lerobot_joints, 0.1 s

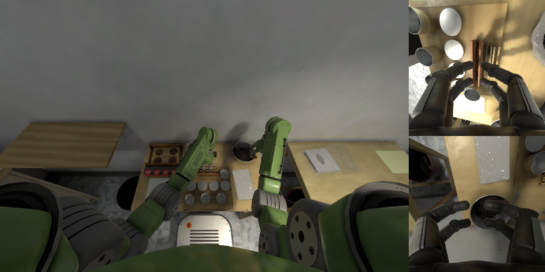R joints 16 -7 40 82 115 153 14, 457 -307 159, -1 0 -100, 8 100 0, 22, tips 18 -19 131, 18 19 131, -18 19 131, -18 -19 131. L joints -29 -5 47 56 133 138 -22, 411 -16 100, -19 0 -98, 98 -1 -19, 12, tips 19 15 146, 18 -14 146, -18 -14 146, -18 14 147. Torso joints 769. Base. Head 0 55. Camera 105 -2 855, 57 0 -82, 0 -100 0
{"right_j1.pos": 16.2, "right_j2.pos": -7.4, "right_j3.pos": 40.1, "right_j4.pos": 82.0, "right_j5.pos": 115.4, "right_j6.pos": 153.5, "right_j7.pos": 13.9, "right_grip.pos": 18, "right_thumb_x.pos": 18.4, "right_thumb_y.pos": -19.2, "right_thumb_z.pos": 130.8, "right_index_x.pos": 18.4, "right_index_y.pos": 19.2, "right_index_z.pos": 130.6, "right_middle_x.pos": -18.4, "right_middle_y.pos": 19.2, "right_middle_z.pos": 130.6, "right_ring_x.pos": -18.4, "right_ring_y.pos": -19.2, "right_ring_z.pos": 130.6, "left_j1.pos": -29.5, "left_j2.pos": -4.9, "left_j3.pos": 47.3, "left_j4.pos": 55.9, "left_j5.pos": 133.3, "left_j6.pos": 137.7, "left_j7.pos": -22.1, "left_grip.pos": 10, "left_thumb_x.pos": 18.6, "left_thumb_y.pos": 14.6, "left_thumb_z.pos": 146.3, "left_index_x.pos": 18.4, "left_index_y.pos": -13.6, "left_index_z.pos": 146.2, "left_middle_x.pos": -18.4, "left_middle_y.pos": -14.4, "left_middle_z.pos": 146.5, "left_ring_x.pos": -18.4, "left_ring_y.pos": 13.9, "left_ring_z.pos": 146.5, "t1.pos": 769.5, "forward.pos": 0.0, "left.pos": 0.0, "turn_left.pos": 0.0, "pan.pos": -0.1, "tilt.pos": 55.0}

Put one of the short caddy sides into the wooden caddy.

{"right_j1.pos": 16.2, "right_j2.pos": -7.4, "right_j3.pos": 40.1, "right_j4.pos": 81.9, "right_j5.pos": 115.4, "right_j6.pos": 153.4, "right_j7.pos": 13.9, "right_grip.pos": 18, "right_thumb_x.pos": 18.4, "right_thumb_y.pos": -19.2, "right_thumb_z.pos": 130.8, "right_index_x.pos": 18.4, "right_index_y.pos": 19.6, "right_index_z.pos": 130.6, "right_middle_x.pos": -18.4, "right_middle_y.pos": 19.6, "right_middle_z.pos": 130.6, "right_ring_x.pos": -18.4, "right_ring_y.pos": -19.6, "right_ring_z.pos": 130.6, "left_j1.pos": -29.7, "left_j2.pos": -3.6, "left_j3.pos": 45.3, "left_j4.pos": 55.7, "left_j5.pos": 134.7, "left_j6.pos": 135.8, "left_j7.pos": -20.6, "left_grip.pos": 10, "left_thumb_x.pos": 18.6, "left_thumb_y.pos": 14.8, "left_thumb_z.pos": 146.3, "left_index_x.pos": 18.4, "left_index_y.pos": -13.9, "left_index_z.pos": 146.3, "left_middle_x.pos": -18.4, "left_middle_y.pos": -14.4, "left_middle_z.pos": 147.0, "left_ring_x.pos": -18.4, "left_ring_y.pos": 14.3, "left_ring_z.pos": 146.7, "t1.pos": 769.4, "forward.pos": 0.0, "left.pos": 0.0, "turn_left.pos": 0.0, "pan.pos": -0.1, "tilt.pos": 54.9}
